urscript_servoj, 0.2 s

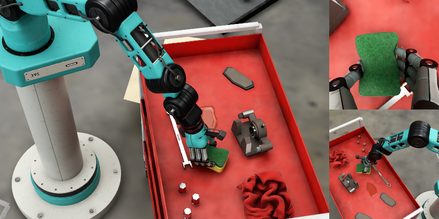R joints -33 64 80 -4 11 81, 567 381 782, 31 28 -91, 69 -73 1, 44, tips 0 -35 121, 19 23 122, 0 24 123, -19 24 123. Camera 1322 -54 2089, -58 23 -78, 37 93 0
servoj([-0.5752, 1.1221, 1.3926, -0.0732, 0.2006, 1.4164])
rq_move(148)
set_thumb([0.000, -0.035, 0.121])
set_index([0.019, 0.023, 0.122])
set_middle([0.000, 0.024, 0.123])
set_ring([-0.019, 0.024, 0.123])

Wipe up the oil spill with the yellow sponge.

servoj([-0.5771, 1.1183, 1.3984, -0.0724, 0.1989, 1.4177])
rq_move(189)
set_thumb([0.000, -0.026, 0.120])
set_index([0.019, 0.019, 0.121])
set_middle([0.000, 0.018, 0.122])
set_ring([-0.019, 0.018, 0.122])
